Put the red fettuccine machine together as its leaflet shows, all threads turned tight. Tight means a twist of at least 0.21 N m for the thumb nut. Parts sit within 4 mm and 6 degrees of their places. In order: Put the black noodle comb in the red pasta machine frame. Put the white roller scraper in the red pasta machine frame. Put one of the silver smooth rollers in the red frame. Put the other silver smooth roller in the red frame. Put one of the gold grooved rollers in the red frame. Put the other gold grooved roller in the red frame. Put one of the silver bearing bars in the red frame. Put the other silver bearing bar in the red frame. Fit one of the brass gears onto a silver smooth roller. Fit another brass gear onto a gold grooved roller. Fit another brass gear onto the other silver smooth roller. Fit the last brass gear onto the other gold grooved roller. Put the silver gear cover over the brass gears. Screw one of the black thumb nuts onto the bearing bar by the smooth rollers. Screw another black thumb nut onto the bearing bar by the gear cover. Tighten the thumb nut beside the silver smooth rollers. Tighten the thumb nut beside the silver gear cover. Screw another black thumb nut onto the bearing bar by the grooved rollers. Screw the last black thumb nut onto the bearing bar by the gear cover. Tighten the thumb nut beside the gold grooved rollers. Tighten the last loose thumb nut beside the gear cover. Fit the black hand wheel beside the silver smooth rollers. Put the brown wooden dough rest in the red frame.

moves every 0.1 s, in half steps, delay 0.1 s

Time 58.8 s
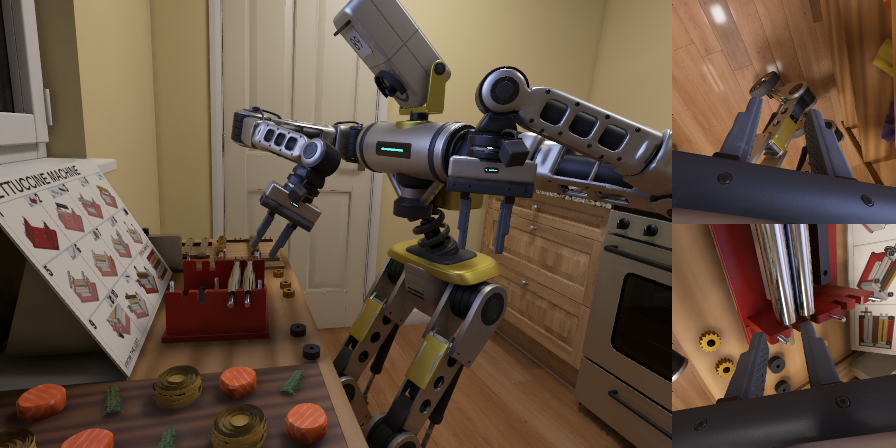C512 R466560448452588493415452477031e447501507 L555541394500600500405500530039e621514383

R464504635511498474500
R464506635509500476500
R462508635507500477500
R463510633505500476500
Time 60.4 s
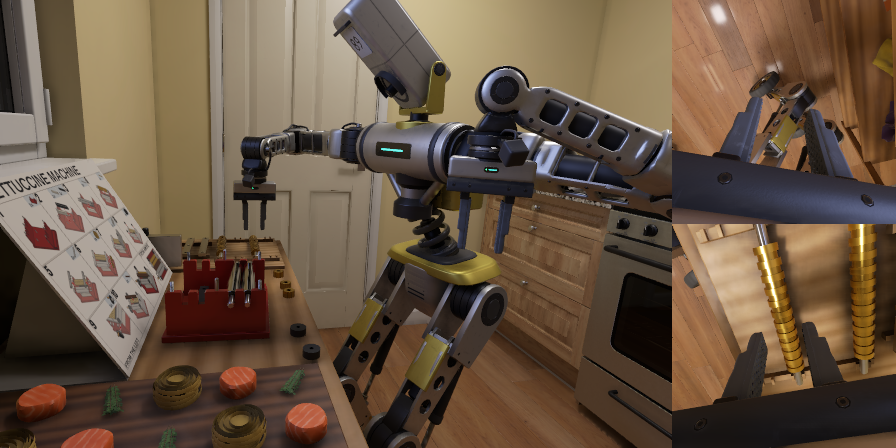C512 R447569523500600500403500476034e467509592 L555541394500600500405500530039e621514383

R501542502499500498500
R500552500
R500548500
R500532500
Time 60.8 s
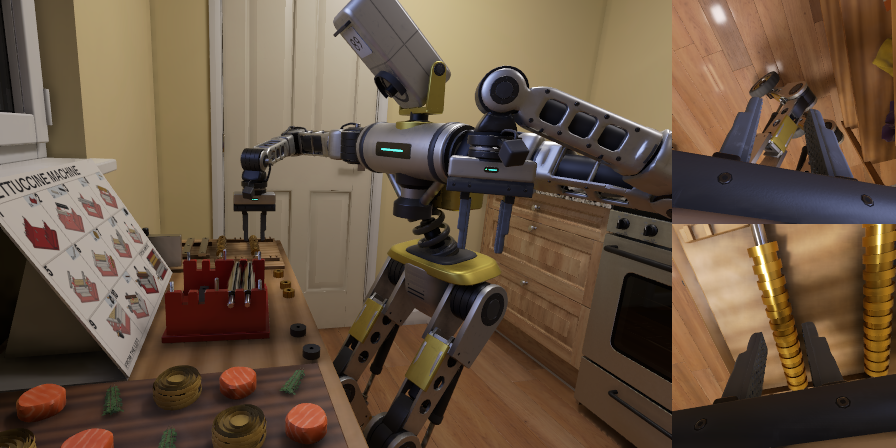C512 R447578524501600500403500475034e467510592 L555541394500600500405500530039e621514383

R500516500
hold
hold
R499500498500500500467
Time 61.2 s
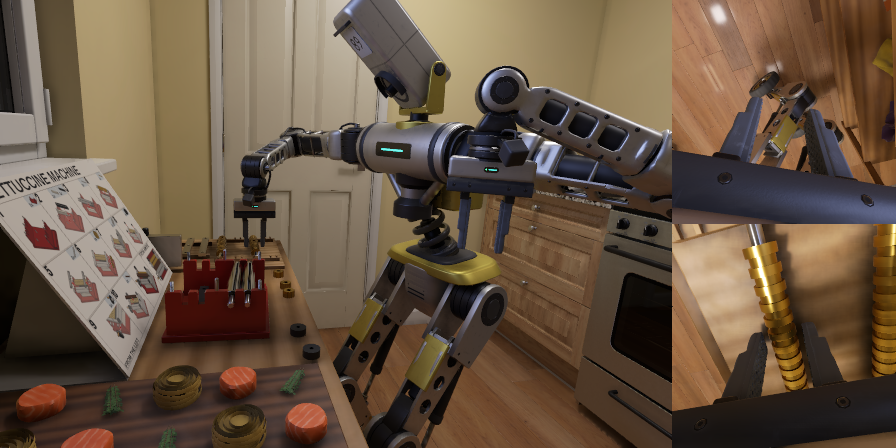C512 R447581524500600500403500476034e466511592 L555541394500600500405500530039e621514383

hold
hold
R500500500
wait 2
R500486500
R500470500
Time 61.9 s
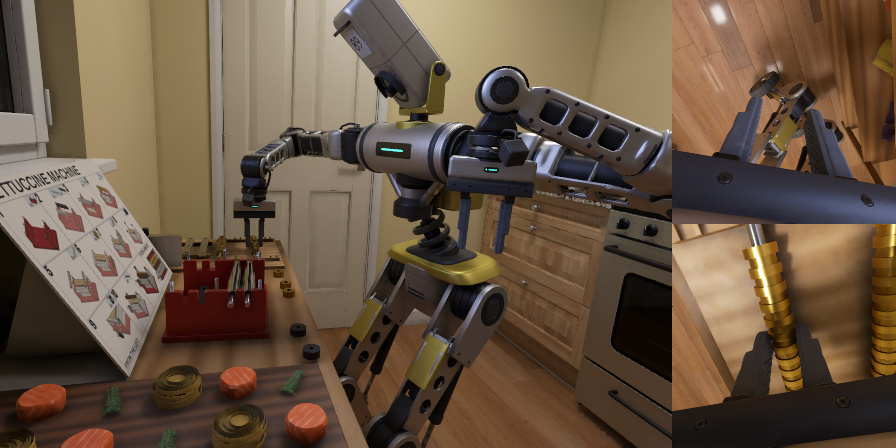C512 R447581524500600500403500475024e466511591 L555541394500600500405500530039e621514383

R500452500
R501444494
R493440468499498506500
R489442436497496510500e453482455 Le502500499
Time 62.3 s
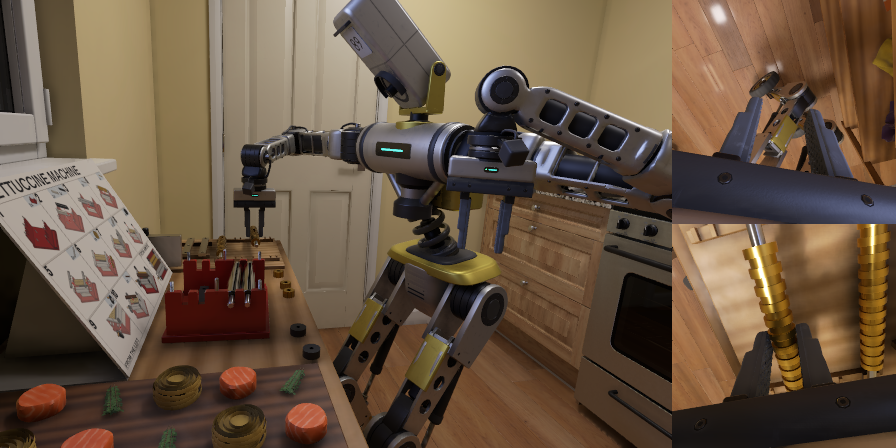C512 R447572523500600500403500476024e467510592 L555541394500600500405500530039e621514383

R487450407498494511500e432474426
R488458388497492512500
R494468379496492511500
R498472378496494511500
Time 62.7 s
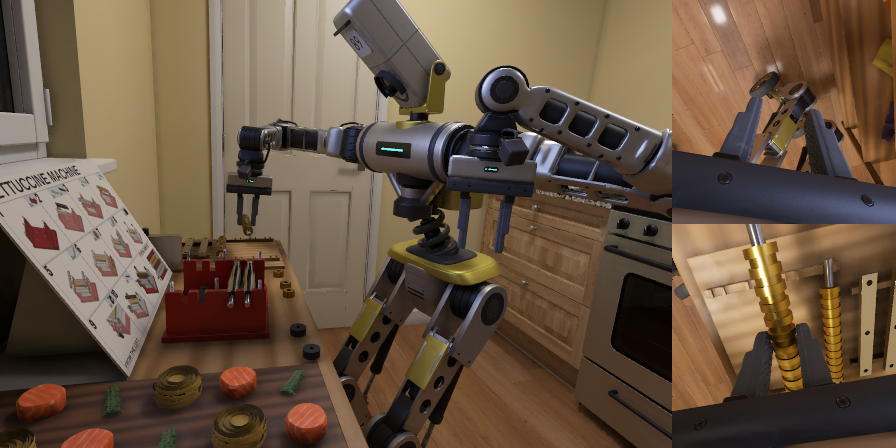C512 R445562505492600498405492471024e454505578 L555540394500600500405500530039e621513383

R500474377494496509500
R500478377496500508500e464476379
R500482377496502508500
R498486376496504508500
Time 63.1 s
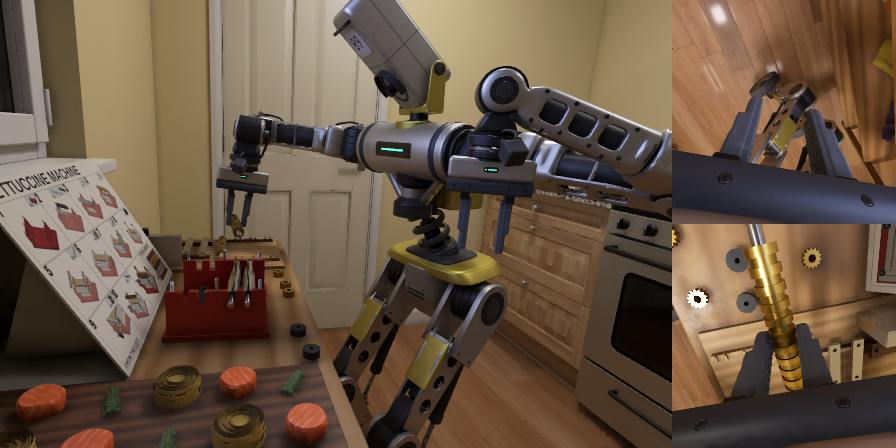C512 R445556478486599496406485469024e443501552 L555541394500600500405500530039e621513383

R498492376496506505500
R496496375498506504500
R491502376500508503500
R486510380498510501500
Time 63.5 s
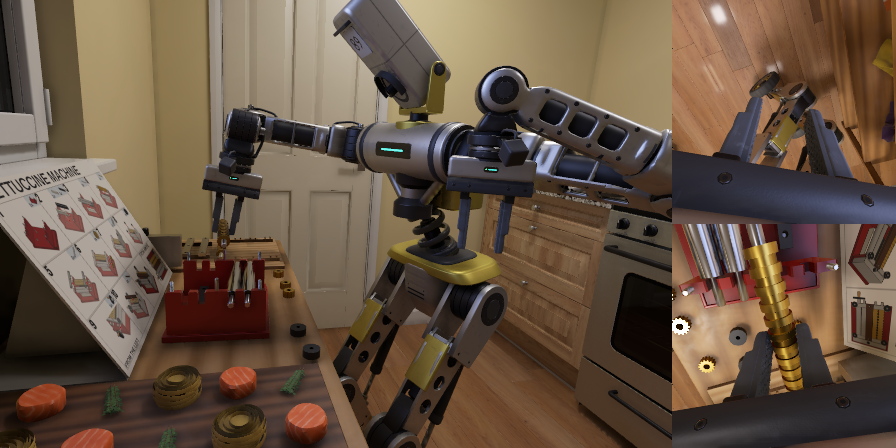C512 R444555451482598495406481473024e442499525 L555541394500600500405500530039e621513383

R484518389498510501500
R481526406500508503500
R484530432498506504500
R486530458
